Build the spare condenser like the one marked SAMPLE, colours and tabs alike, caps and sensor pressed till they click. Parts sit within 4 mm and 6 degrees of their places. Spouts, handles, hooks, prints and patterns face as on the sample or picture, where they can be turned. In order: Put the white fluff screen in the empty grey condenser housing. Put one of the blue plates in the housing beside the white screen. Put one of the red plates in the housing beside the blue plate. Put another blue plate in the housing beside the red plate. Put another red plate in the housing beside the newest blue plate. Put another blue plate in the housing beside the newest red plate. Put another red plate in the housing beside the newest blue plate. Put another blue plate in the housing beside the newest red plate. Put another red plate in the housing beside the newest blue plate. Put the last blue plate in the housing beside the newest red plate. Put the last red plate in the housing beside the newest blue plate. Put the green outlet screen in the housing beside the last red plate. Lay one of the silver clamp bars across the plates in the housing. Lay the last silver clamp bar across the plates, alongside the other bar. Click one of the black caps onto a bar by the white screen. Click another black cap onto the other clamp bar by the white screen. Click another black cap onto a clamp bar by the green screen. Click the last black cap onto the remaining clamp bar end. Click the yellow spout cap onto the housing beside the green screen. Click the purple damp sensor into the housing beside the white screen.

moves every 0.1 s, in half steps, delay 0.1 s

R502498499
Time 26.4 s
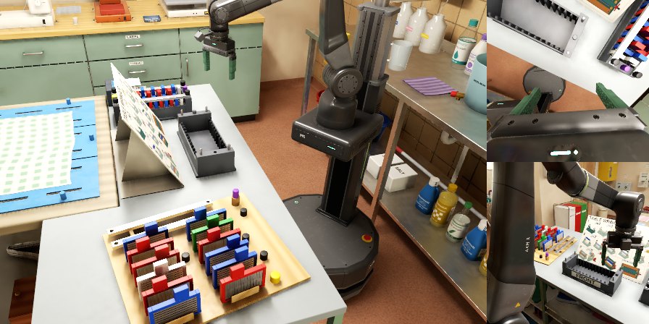C535 R480646597500600500424500565110e561543593

B502502497
B507509490
B514518479
B520527468
B527534459
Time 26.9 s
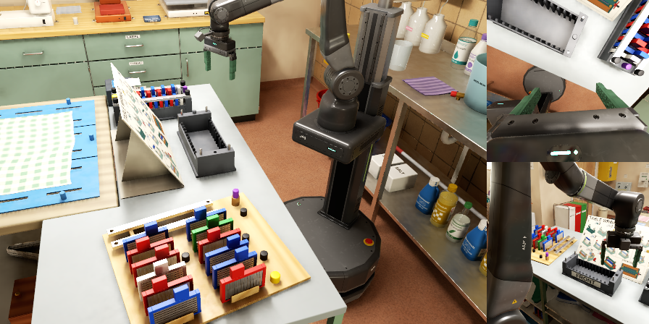C535 R482646596500600500428500569110e563543587

R502500499 B532540451
B537545445
B540548440
B542550438
B543551436
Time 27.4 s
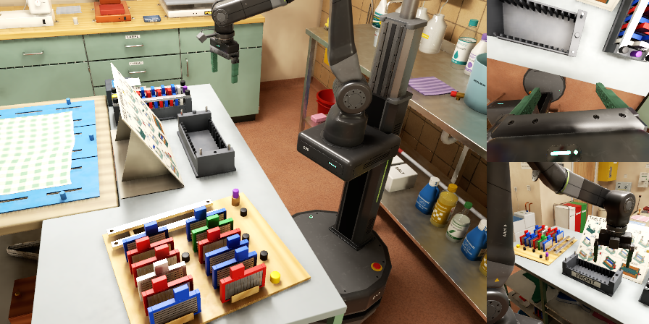C535 R486646590500600500444500583110e563543565

B543551437
B541549440
B537545445
B532540450
B527534458
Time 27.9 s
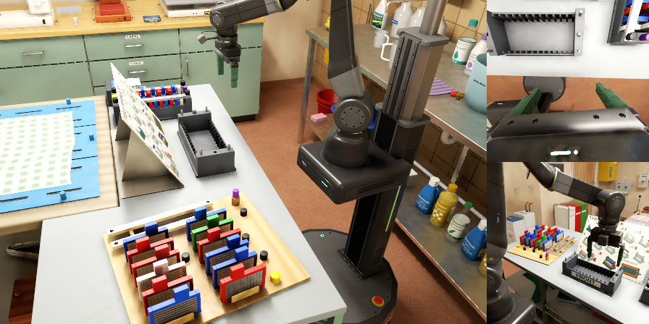C535 R488646583500600500463500593110e558543542

B521527467
B515519477
B508510488
hold
hold
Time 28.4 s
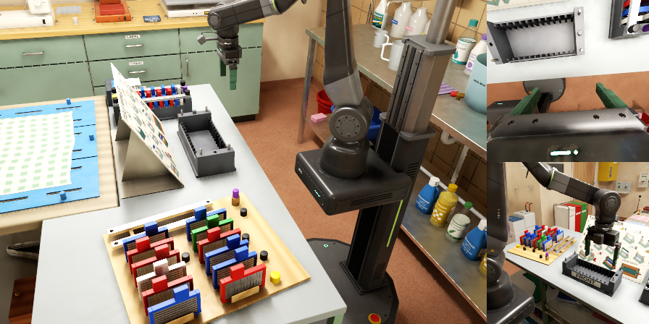C535 R488646580500600500470500595110e555543534

hold
hold
hold
E494495
E480482
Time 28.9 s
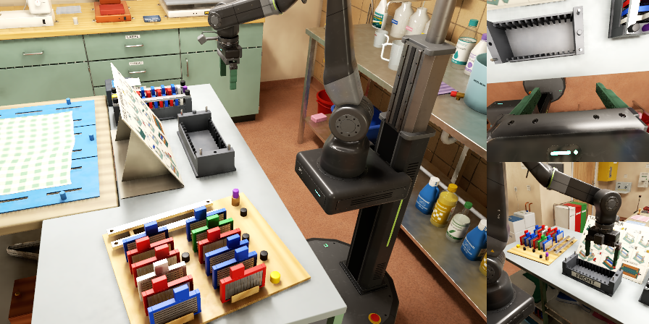C535 R488646581500600500470500595110e555543534

E468471
E469471
hold
hold
hold
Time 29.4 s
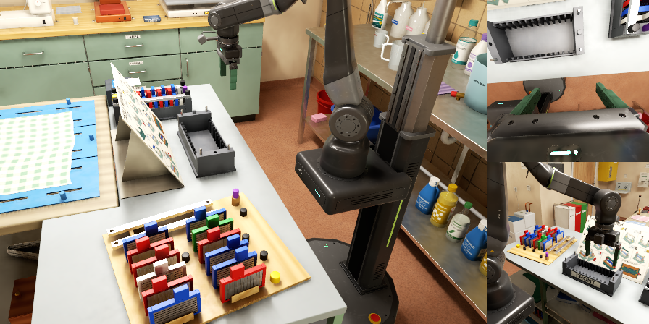C535 R488646581500600500470500595110e555543534

hold
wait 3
R500498494
R499498483500502500460
R495500458500504500460
R490500431500506500460
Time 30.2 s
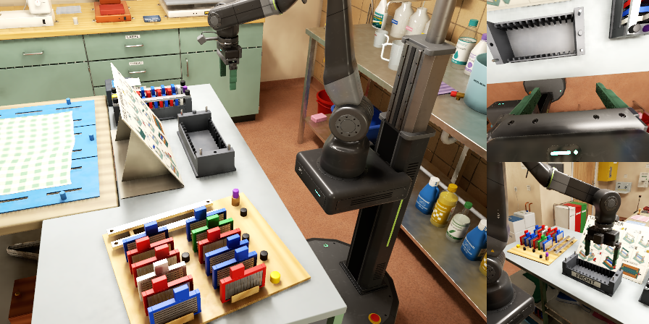C535 R488646579500600500471500596110e556543533

R483498399500510500500
R480498379500516500500
R479498368500522500460
R478500366499526502468
R479500364497530501500
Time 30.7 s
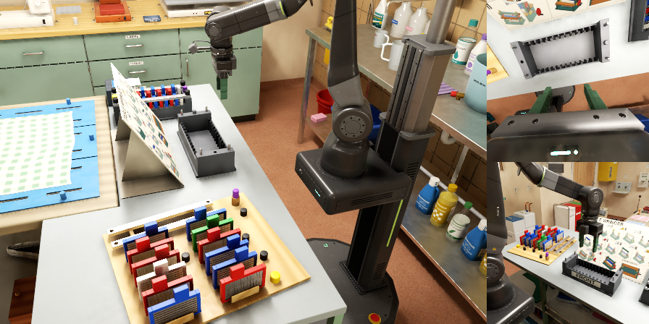C535 R483646549500600501485499599045e559541523

R478500366497534501500
R476498365498536499500
R476498365498538499500
R476500365498540499500
R478500366497540501500
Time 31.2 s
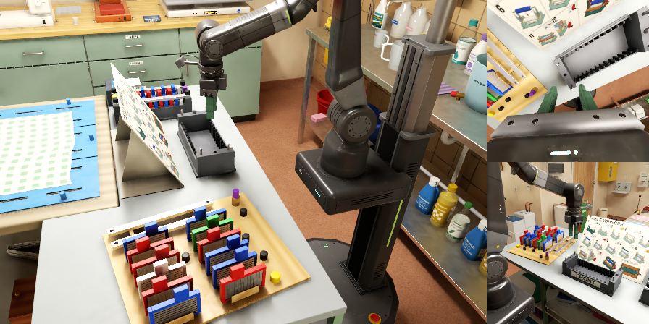C535 R476646513500600501517499599042e556542514

R478500366499538502500
R476500365500538500500
R476500365498540499500
R476500365497540501500
R476498365497538501500
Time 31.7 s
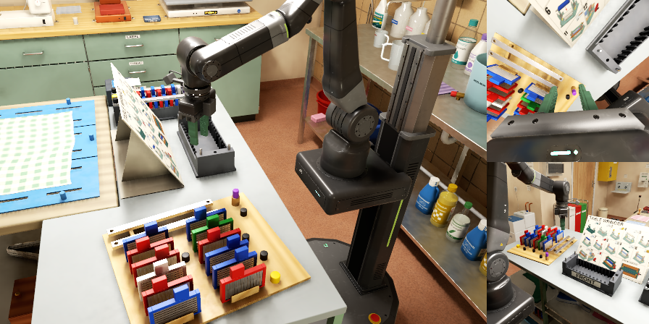C535 R470646477500600501551499586042e548547501

R476498365498538499500
R475500367498538499500
R477500368499536502500
R477500368499534502500
R477502368497530501500
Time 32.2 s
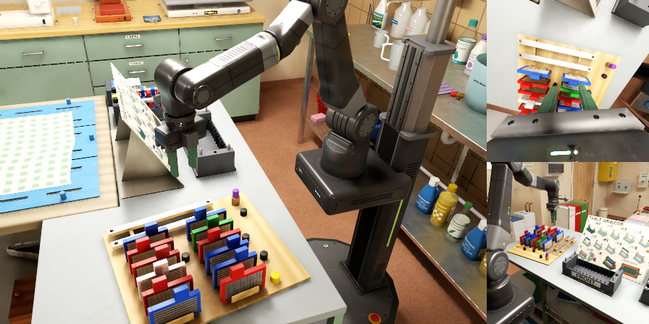C535 R463646441500600501577499564042e538557482

R477514368498524499500
R478528372498520499500
R478554383498516499500
R483572401497512501500
R488576430
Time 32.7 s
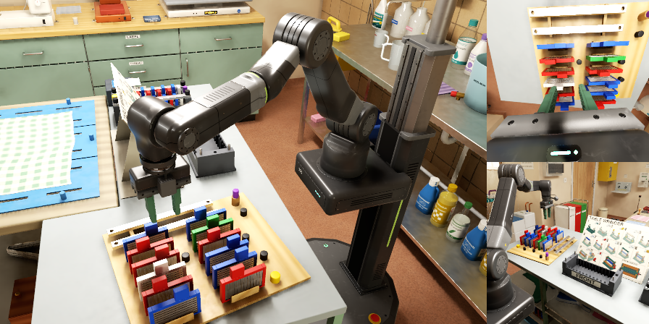C535 R457655407501600501588499547042e528577460

R491566457499502502500
R496544482
R499522496
hold
R501500504
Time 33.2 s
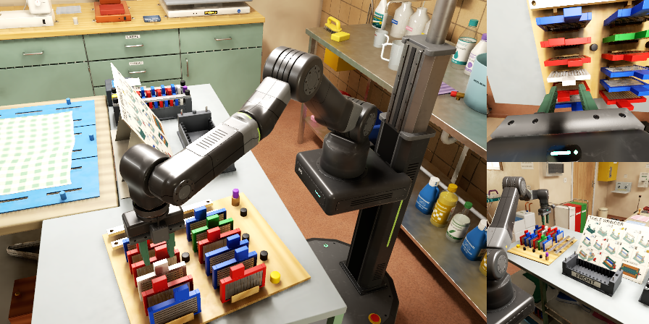C535 R456667398500600501589500545042e526585454

hold
hold
R501498503
hold
hold
R503496505
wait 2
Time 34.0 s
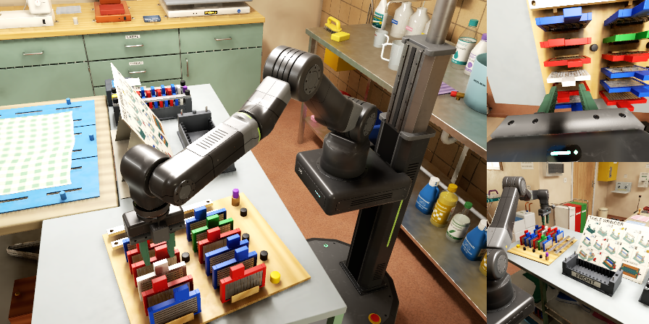C535 R456667399500600500589500545042e526584455

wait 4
R501502504498502499500
R503510505
R502522507
R502532507
R500534506
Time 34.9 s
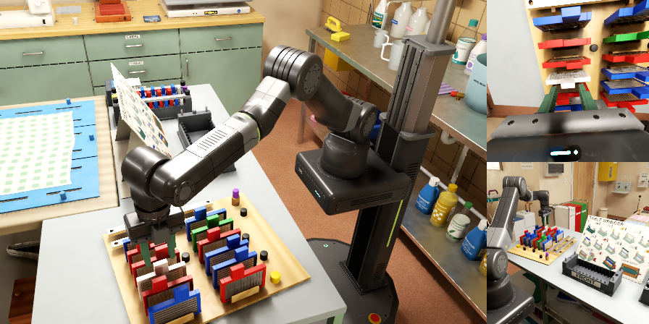C535 R456671399500600500589500545042e525585455

R501528504
R501518503
R501508503500500500460
R501500503500500500460
R501498503500500500460
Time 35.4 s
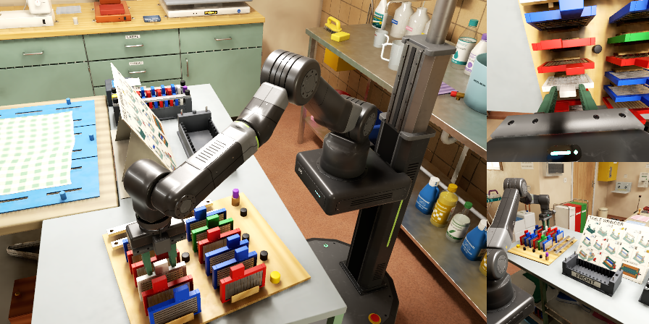C535 R456677400500600500589500545042e525586454

hold
R502498501499500502490
R502498501499500502490
R501496503500500500490
R501484503
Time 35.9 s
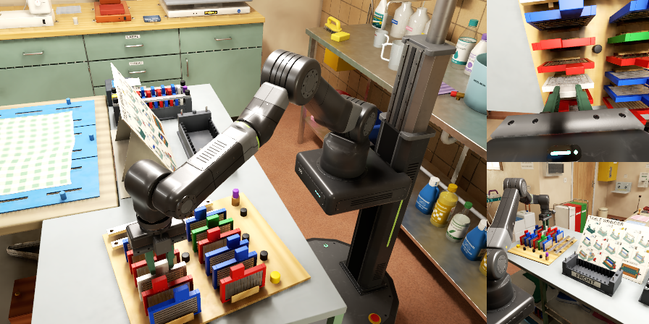C535 R456677400500600500589500545029e525586454

R501466503
R501432503
R501406509
R504398525
R508410545
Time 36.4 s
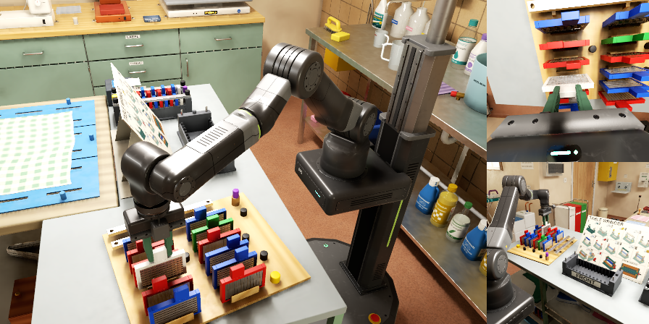C535 R456661401500600500589500545029e528580458

R515434575500502500500
R518456601
R522478622500502500500
R523492630500504500500
R524496635500506500500
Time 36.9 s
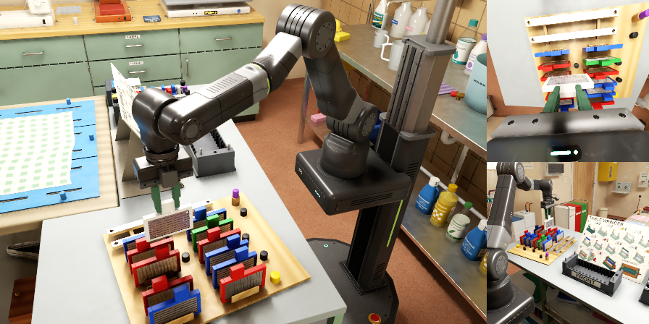C535 R460649425500600500590500543029e535561476

R524496635
R526498635501504498500
R526498634501506498500
R525498633502508501500
R524498635502506501500
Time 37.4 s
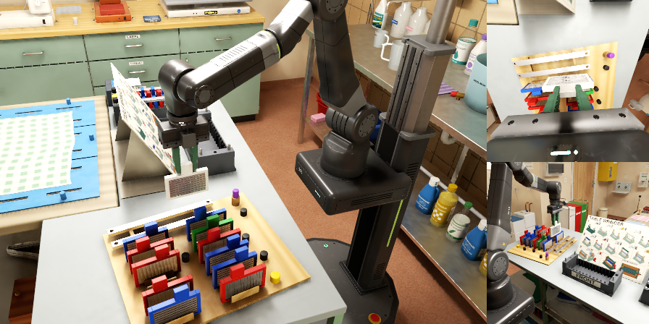C535 R467649461500600499592500539029e545549496

R524498635502506501500
R525498633500506500500
R523498632500504500500
R523498632503504499500
R522498628503504499500
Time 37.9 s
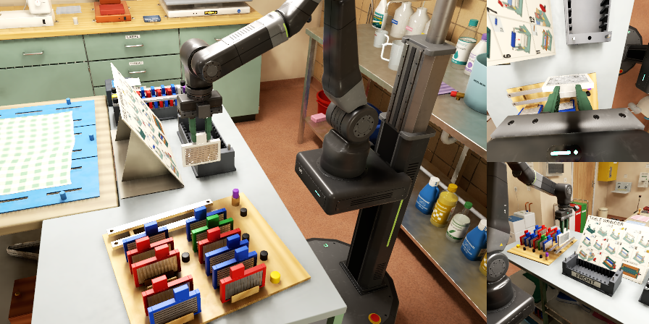C535 R473649497500600499594500534029e553543511

R522498622
R519496599
R513498574502502501500
R506498544
R503498522
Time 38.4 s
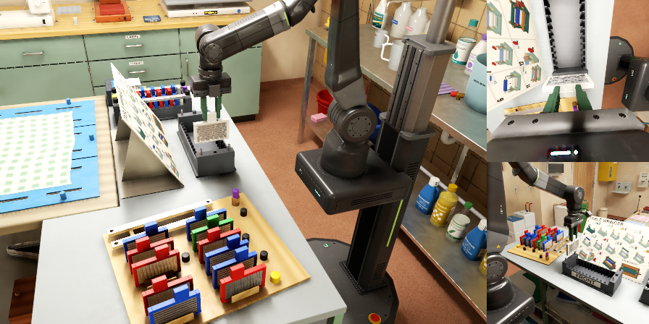C535 R478649524500600500595500532029e557542518

hold
hold
hold
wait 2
R501500496
hold
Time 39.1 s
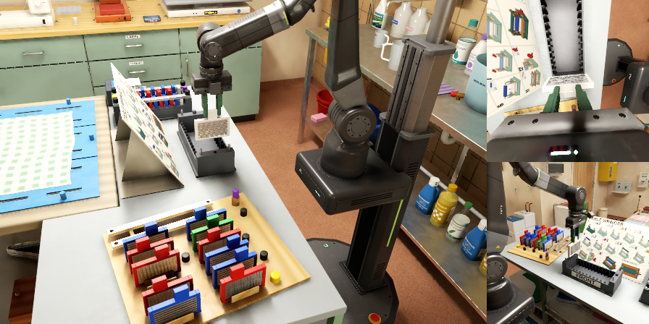C535 R478649524500600500595500532029e556542518

hold
R502498501
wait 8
R502506501498500499500
R502516501
R502538501498498499500
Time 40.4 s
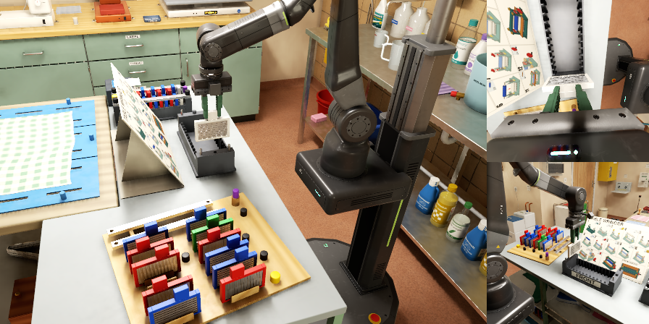C535 R478651524501600499595500532029e555542518

R502558501
R502572501
R502572501
R503566499
R503556499
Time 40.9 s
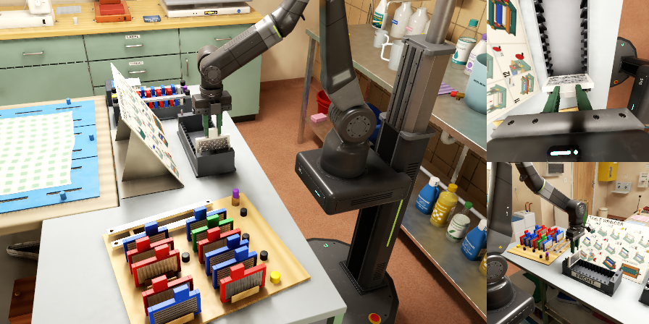C535 R478670524501600499595500532029e544546517

R502542501
R502528501
R502516501
R503506499
R503502499
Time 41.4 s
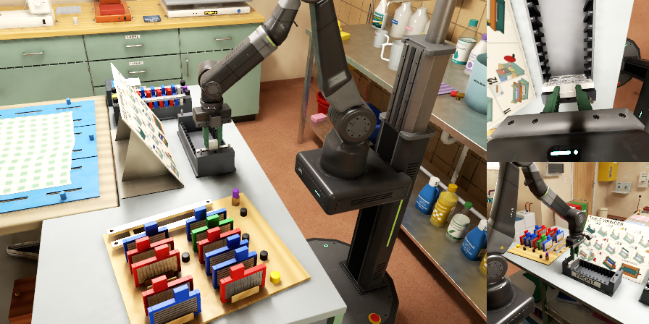C535 R478676524501600499595500533029e539548516

hold
hold
R502500501497500501513
hold
hold
hold
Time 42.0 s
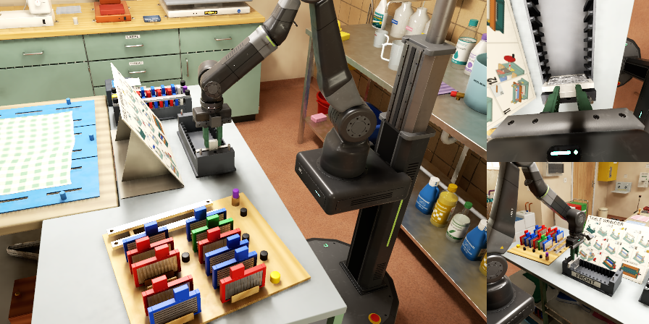C535 R478676524501600498595500533042e539548516

R503492499
R503478499
R501466496
R503460492
R506468475
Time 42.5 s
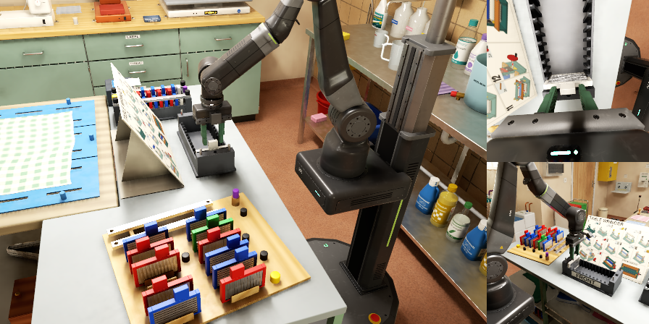C535 R478670524500600498595500533042e543546517

R512482451
R517494425
R521498401502498501500
R525498384500496500500
R525498376500496500500
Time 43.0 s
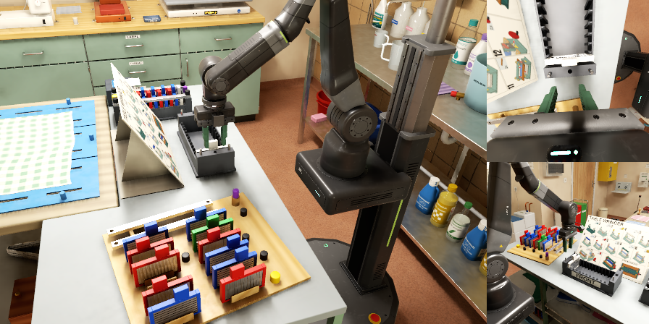C535 R482668505500600499594500533042e549545509

R525500376500496500500
R525500376500494500500
R525500376498494499500
R525500376498494499500
R525500376500494500500
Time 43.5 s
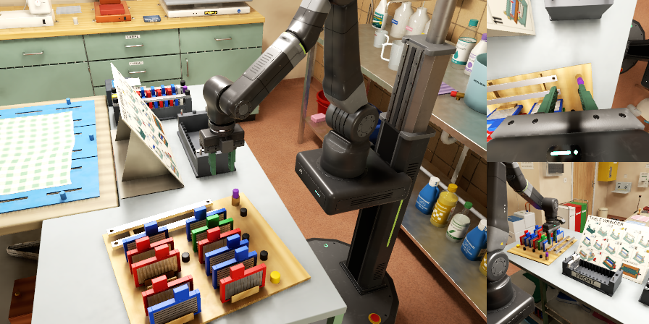C535 R488668472500600499593500538042e551547496

R525498376500494500500
R525498376498494499500
R523498375497494501500
R523500375
R525502377498496499500
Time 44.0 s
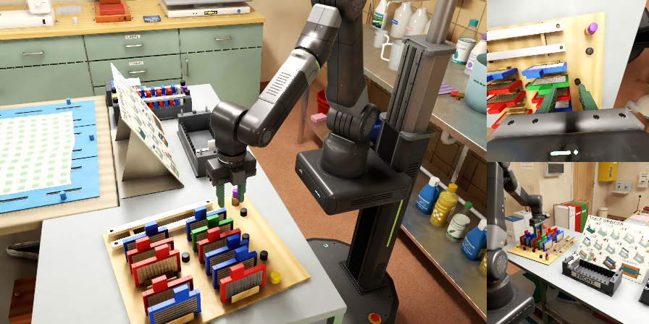C535 R495668435500600500590500543042e552552481

R523504388
R520504403498498499500
R516506427
R510506453
R506504477
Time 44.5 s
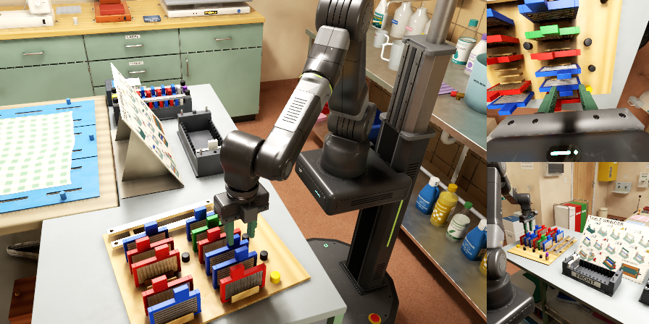C535 R500669412500600500590500544042e552558468

hold
hold
hold
hold
hold
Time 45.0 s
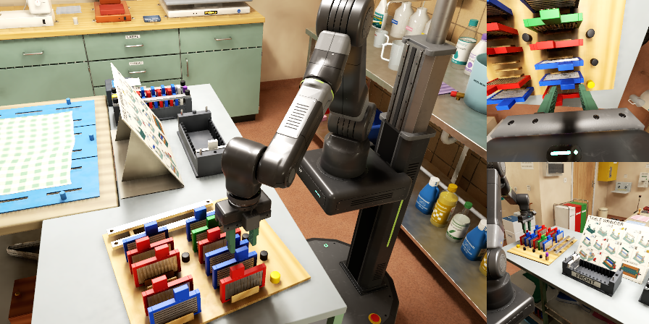C535 R500670410500600499590500544042e552559467

R501498504
hold
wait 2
R501506503502500501500
R501516503
R501526503
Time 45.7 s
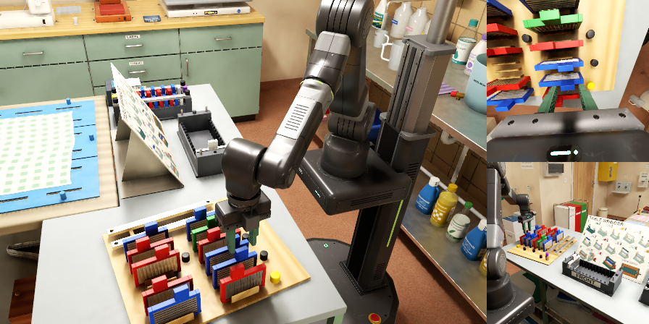C535 R500672410500600500590500544042e551560466

R501528503
R501522503
R501512503500500500460
R501504503500500500460
R501500503500500500460
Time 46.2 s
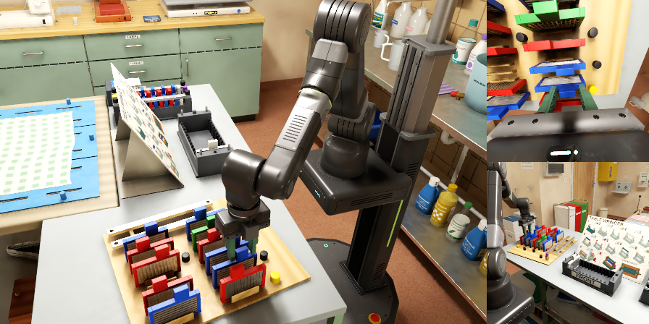C535 R500677410500600501590500544042e550562464

hold
R501498503499500502468
hold
R499496502
R499486502
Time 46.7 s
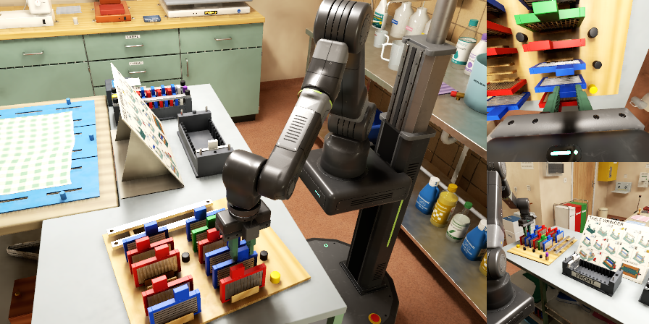C535 R500677410500600501590500544029e550561464

R501468503
R501434503498500499500
R503408505
R499400516
R497410535
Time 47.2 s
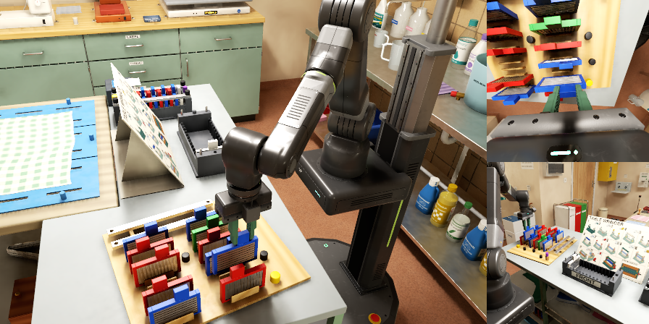C535 R500659412500600500590500544029e554555472

R491432564
R486456592
R480476614500502500500
R480490626502504501500
R480498633502506501500
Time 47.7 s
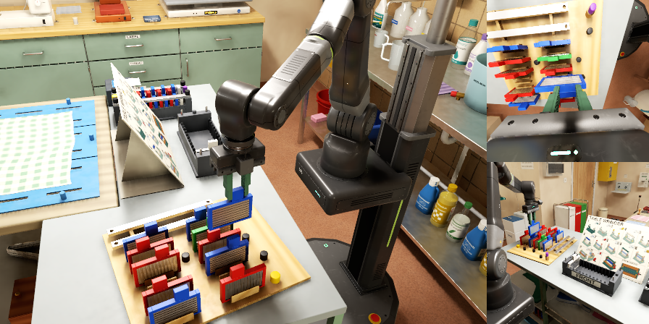C535 R496649436500600500590500543029e558547489

R480498633500506500500
R480498635500506500500
R478498634502506501500
R478500632502506501500
R478500632502506501500
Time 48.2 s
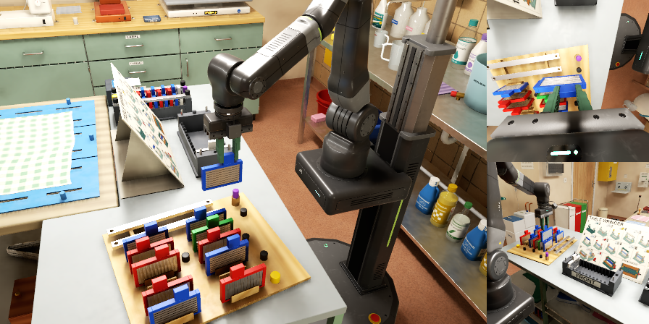C535 R489649475500600499593500538029e562542505

R478500632502506501500
R478498632
R478498632500504500500
R478500632500504500500
R478500628502504501500
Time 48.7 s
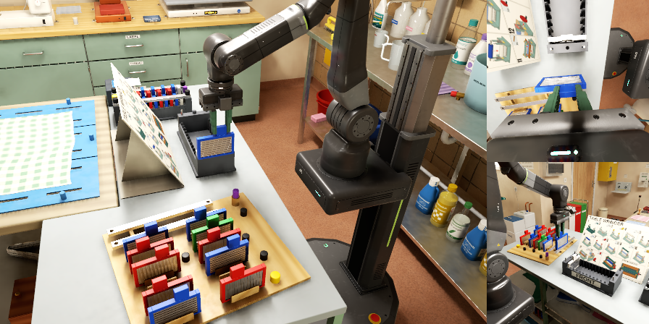C535 R484649507500600499594500534029e562541515

R479500618
R484500596
R488500572502502501500
R492498544
R495498521
